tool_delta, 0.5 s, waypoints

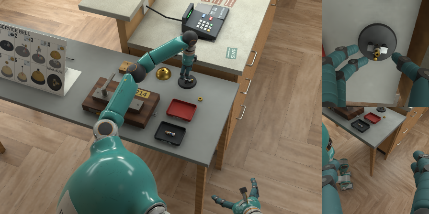R 199 1249 599, -19 56 81, 95 -11 30, 126, tips 0 -75 146, 12 74 147, -12 74 147. L 68 1448 1355, -4 100 -1, 38 3 92, 50, tips 0 38 146, 12 -37 147, -12 -20 146. Base. Camera 1520, -4 79 62, 100 5 0

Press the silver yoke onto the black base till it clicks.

L502452471515496500541t500516500i500484500m500467500 B500500500
